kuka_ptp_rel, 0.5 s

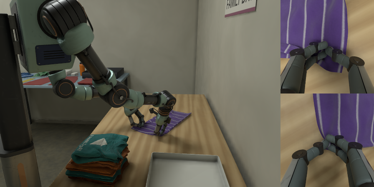R joints 26 -11 50 13 -71 -21, 557 -50 21, 8 38 -92, 92 33 22, 0, tips 0 -4 144, 12 5 146, -12 7 146. L joints 7 -8 75 16 -62 11, 527 92 18, 34 -37 -86, -92 -33 -22, 0, tips 0 4 141, 12 -7 144, -12 -8 144. Torso joints 856. Base. Camera -111 -921 565, 52 81 -28, 84 -54 -3

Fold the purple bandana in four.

R: PTP_REL {A1 -0.50, A2 0.03, A3 0.73, A4 -0.02, A5 -0.25, A6 -0.03}
L: PTP_REL {A1 -0.89, A2 -0.33, A3 0.89, A4 -0.34, A5 -0.03, A6 -0.04}
L: SET_thumb({thumb_x 0.0, thumb_y -11.1, thumb_z -4.9})
L: SET_index({index_x 0.0, index_y 8.3, index_z -3.4})
L: SET_middle({middle_x 0.0, middle_y 9.7, middle_z -3.2})
